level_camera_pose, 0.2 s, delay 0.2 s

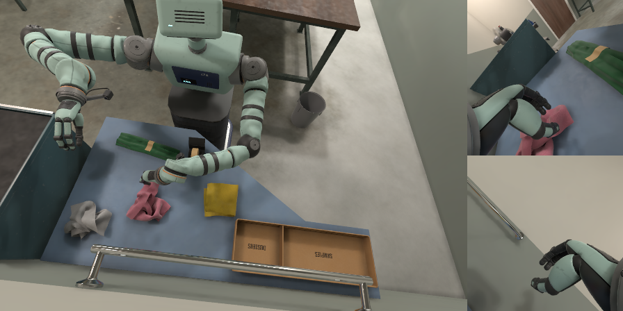R -358 529 266, 7 67 -74, 6 -74 -67, 26, tips 12 20 104, 18 59 105, 3 59 105. L -215 807 262, -5 100 0, 100 5 -5, 26, tips 12 -20 104, 18 -59 105, 3 -59 105. Base. Camera 875, 10 90 43, 99 -11 0
R410632316507567426506426433026t500500500i500500500m500500500 L446702316495600500600505495026t500500500i500500500m500500500 B500500500

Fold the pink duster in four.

R407634318507565424506424435029t500498500i500502500m500501500 L445708316496600501600504492026
